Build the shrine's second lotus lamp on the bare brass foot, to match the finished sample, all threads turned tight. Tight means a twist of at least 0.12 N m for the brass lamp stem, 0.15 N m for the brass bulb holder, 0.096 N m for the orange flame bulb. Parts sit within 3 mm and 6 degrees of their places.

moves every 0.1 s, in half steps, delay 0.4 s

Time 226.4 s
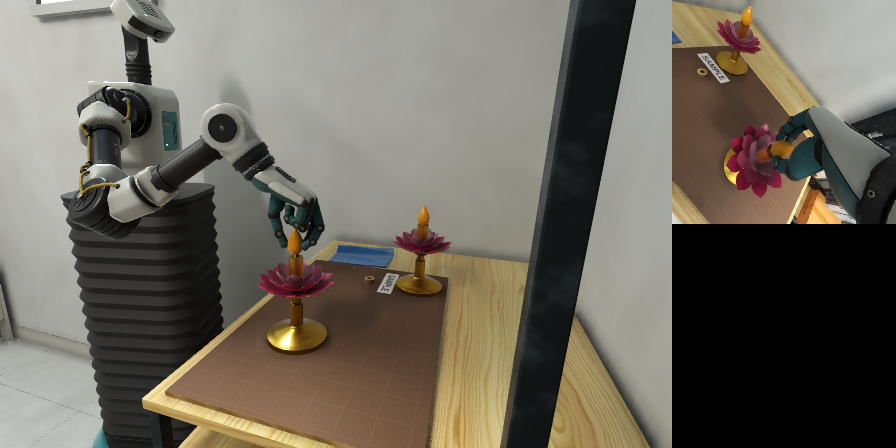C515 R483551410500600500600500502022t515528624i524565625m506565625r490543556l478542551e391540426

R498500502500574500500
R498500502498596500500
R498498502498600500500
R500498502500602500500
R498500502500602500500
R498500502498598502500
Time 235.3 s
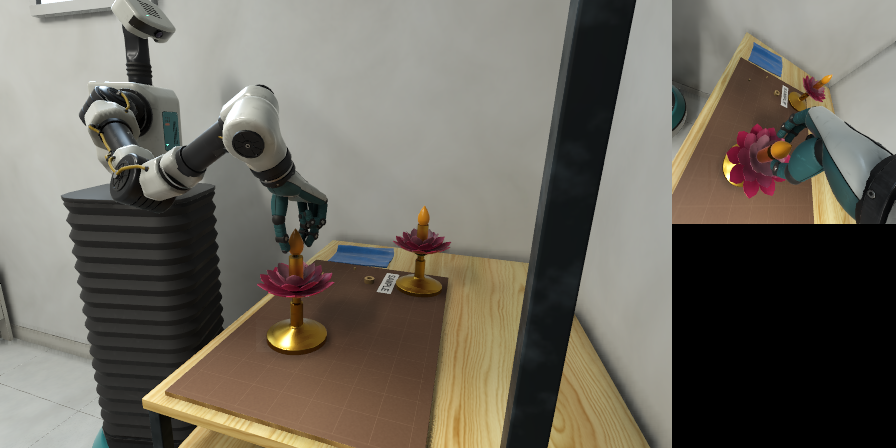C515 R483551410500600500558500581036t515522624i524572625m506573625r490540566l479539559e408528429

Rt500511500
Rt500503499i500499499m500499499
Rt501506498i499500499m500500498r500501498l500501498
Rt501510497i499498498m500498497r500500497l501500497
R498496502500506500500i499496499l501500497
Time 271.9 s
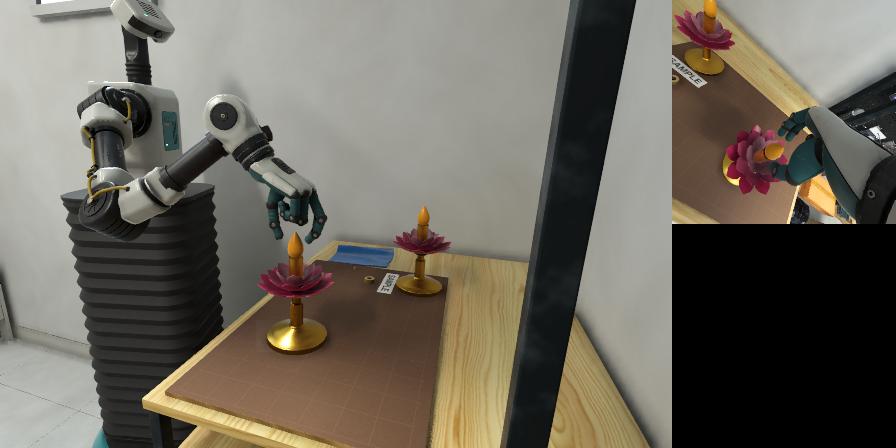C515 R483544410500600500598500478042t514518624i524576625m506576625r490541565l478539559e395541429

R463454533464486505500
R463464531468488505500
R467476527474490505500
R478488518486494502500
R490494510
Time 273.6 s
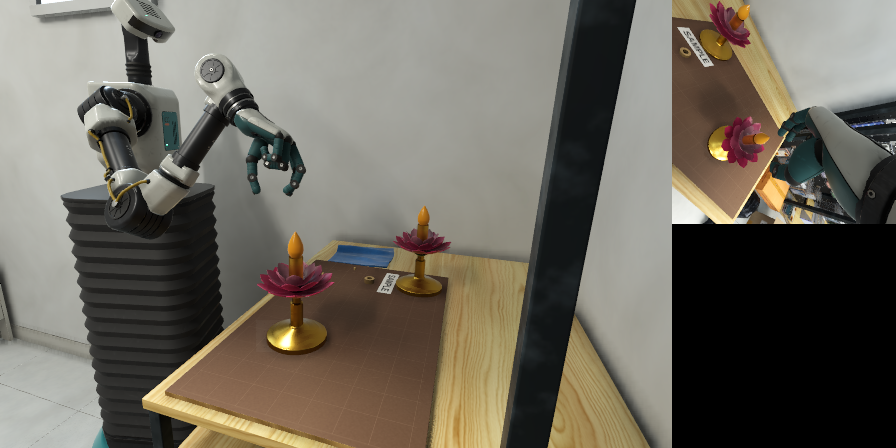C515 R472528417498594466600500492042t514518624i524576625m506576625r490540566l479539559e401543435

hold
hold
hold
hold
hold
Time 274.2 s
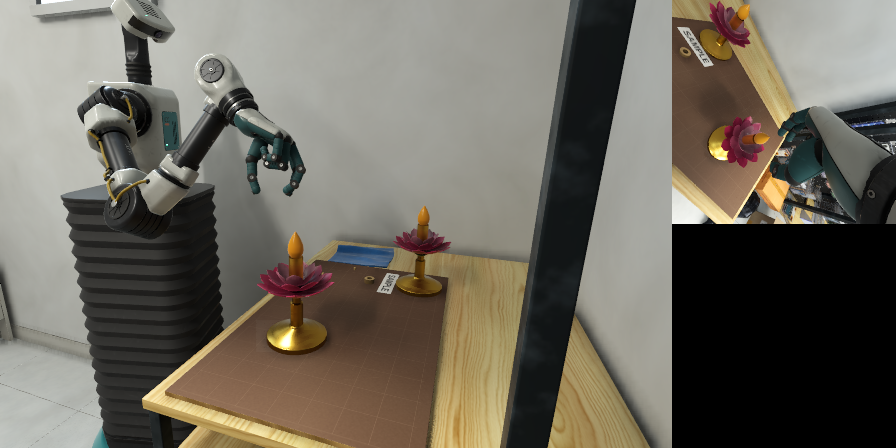C515 R472528417498594466600500492042t514518624i524576625m506576625r490540566l479539559e401543435

done
